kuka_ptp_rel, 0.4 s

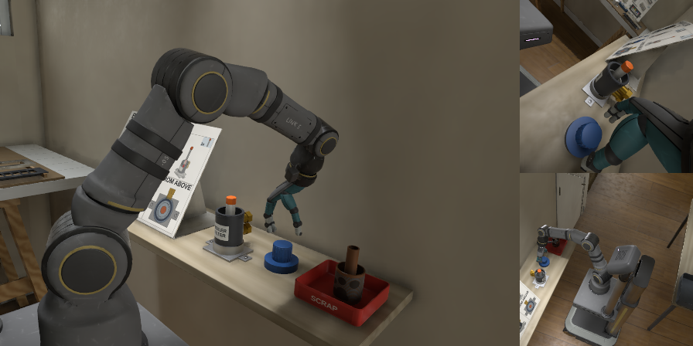R joints 25 24 22 91 14 68 -97, 477 2 87, -2 -26 -97, 5 97 -26, 68, tips 13 -1 105, 18 79 105, 3 80 105. Torso joints 440. Base. Camera -138 -479 407, 71 65 -25, 69 -72 7

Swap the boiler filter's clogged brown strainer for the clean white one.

PTP_REL {A1 -0.04, A2 1.26, A3 -0.14, A4 1.55, A5 -0.14, A6 -2.61, A7 -0.82}
GRIP(57.3)
SET_thumb({thumb_x 0.0, thumb_y 4.6, thumb_z 0.0})
SET_index({index_x 0.0, index_y -6.3, index_z 0.1})
SET_middle({middle_x 0.0, middle_y -6.3, middle_z 0.0})
